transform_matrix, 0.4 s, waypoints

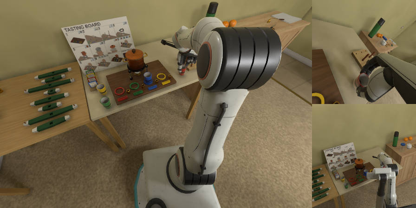R 661 -152 70, 0 -1 -100, 73 -69 0, 43, tips 21 33 177, 34 97 178, 9 98 178, -14 58 82, -30 58 74. Base. Camera 13 144 614, 57 -10 -82, -17 -99 0
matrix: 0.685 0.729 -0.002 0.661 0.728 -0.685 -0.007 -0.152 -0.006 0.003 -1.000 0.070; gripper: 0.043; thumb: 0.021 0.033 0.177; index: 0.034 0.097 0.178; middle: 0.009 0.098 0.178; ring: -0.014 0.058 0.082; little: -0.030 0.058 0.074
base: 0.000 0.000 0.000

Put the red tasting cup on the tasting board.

matrix: 0.709 0.706 -0.002 0.650 0.706 -0.709 -0.007 -0.103 -0.006 0.003 -1.000 0.137; gripper: 0.028; thumb: 0.022 0.046 0.174; index: 0.033 0.091 0.177; middle: 0.008 0.092 0.176; ring: -0.015 0.061 0.080; little: -0.030 0.059 0.073
